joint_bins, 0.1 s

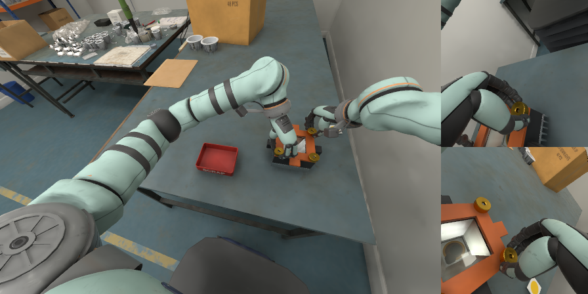R joints 91 59 -71 108 82 -69 65, 581 -89 85, 0 0 -100, 86 51 0, 20, tips 12 24 104, 18 57 105, 4 56 105. L joints 79 33 -46 90 134 -108 -22, 477 -4 85, 0 0 -100, 58 81 0, 20, tips 14 -24 104, 18 -56 105, 3 -57 104. Torso joints 132. Base. Camera 215 32 465, 49 29 -82, 36 -92 -11

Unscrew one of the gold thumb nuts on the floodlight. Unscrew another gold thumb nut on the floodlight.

123 126 136 112 168 132 50 13 128 129 128 128 127 128 128 127 128 121 135 130 148 96 148 170 15 128 128 128 128 128 128 128 128 128 128 128 128 128
